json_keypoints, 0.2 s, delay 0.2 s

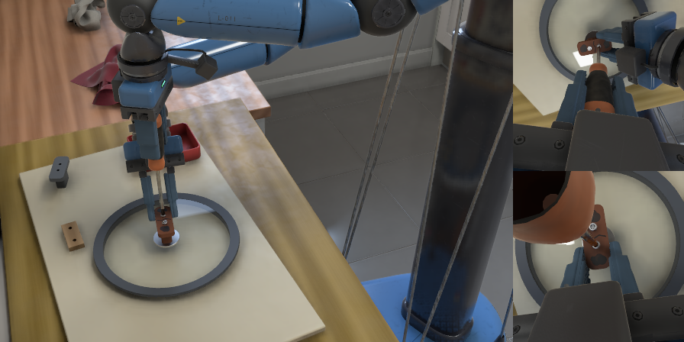R 526 -218 66, 30 50 -81, 86 -51 0, 26. L 534 -204 218, 1 -1 -100, -80 -59 0, 29. Base. Camera 972 492 801, -54 -57 -62, -72 69 -1
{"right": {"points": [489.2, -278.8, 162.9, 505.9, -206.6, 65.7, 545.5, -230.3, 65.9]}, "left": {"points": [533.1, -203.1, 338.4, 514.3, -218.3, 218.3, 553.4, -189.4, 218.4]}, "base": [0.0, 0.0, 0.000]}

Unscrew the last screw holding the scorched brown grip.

{"right": {"points": [489.3, -278.9, 162.8, 517.0, -213.3, 65.6, 534.5, -223.8, 65.7]}, "left": {"points": [532.9, -204.0, 335.0, 530.5, -213.5, 215.0, 537.5, -194.5, 215.1]}}
